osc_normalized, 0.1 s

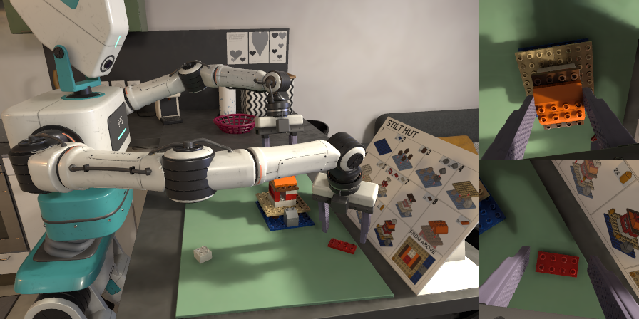R 685 -223 953, 23 30 -93, 79 -61 0, 79. L 576 -18 1025, 2 -22 -98, 100 8 1, 62. Base. Camera 353 -867 1415, 11 92 -37, 99 -13 -2

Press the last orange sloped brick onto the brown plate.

[0.000, 0.000, 0.000, 0.000, 0.000, 0.000, -0.24, 0.000, 0.000, 0.042, 0.000, 0.000, 0.000, 0.18, 0.000, 0.000, 0.000]
